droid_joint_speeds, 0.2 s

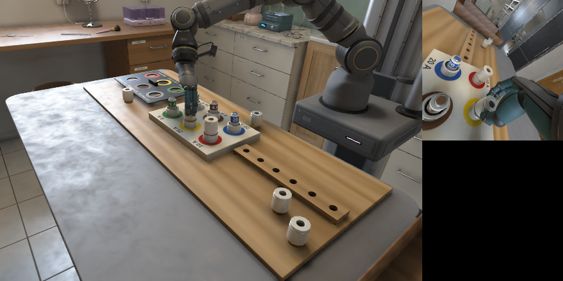R joints 41 45 17 70 28 66 -97, 541 -159 84, 0 0 -100, 55 83 0, 26, tips 12 19 104, 21 58 105, 6 58 105. Torso joints 498. Base. Camera 938 408 408, -55 -66 -52, -78 62 4

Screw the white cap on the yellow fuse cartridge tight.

[-0.32, -0.75, -0.31, 1.15, 0.35, -1.59, 1.45, 0.86, 0.000, 0.000, 0.000, 0.000, 0.000, 0.000, 0.000, 0.000, 0.000, 0.000, 0.000, 0.000, 0.00]
